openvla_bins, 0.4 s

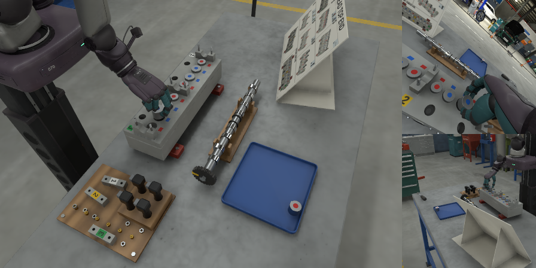R -122 -73 821, 5 64 76, 89 31 -32, 26, tips 15 25 124, 24 66 126, 6 67 125, -11 43 56, -22 42 51. Base. Camera 1568, -5 -64 -76

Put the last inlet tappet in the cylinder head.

129 131 133 128 128 128 30 128 128 128 128 128 128 128 128 128 128 128 128 128 128 128 128 128 128
